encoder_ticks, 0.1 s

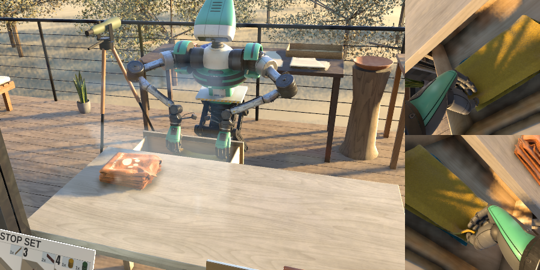R joints 94 47 -120 117 48 -59 84, 409 -133 729, -30 -3 -95, 95 4 -30, 12, tips 15 34 123, 21 61 126, 3 62 126, -12 61 122, -29 64 110. L joints 86 46 -112 116 48 -62 86, 404 103 725, -32 -5 -95, -95 1 32, 13, tips 15 -34 124, 21 -63 126, 4 -62 125, -12 -61 122, -28 -63 110. Torso joints 222. Base. Camera 2128 572 1733, -85 -28 -45, -30 95 -4
3122,2582,682,3377,2599,1377,2999,12,15,34,123,21,61,126,3,62,126,-12,61,122,-29,64,110,3029,2569,779,3365,2589,1346,3026,13,15,-34,124,21,-63,126,4,-62,125,-12,-61,122,-28,-63,110,222,0,0,2048

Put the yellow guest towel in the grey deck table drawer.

3126,2573,687,3363,2661,1370,2963,24,15,28,124,21,66,126,4,65,126,-13,65,121,-27,68,109,3038,2563,778,3351,2650,1347,2995,23,15,-28,124,21,-66,125,4,-65,125,-12,-66,122,-27,-67,109,223,0,0,2048
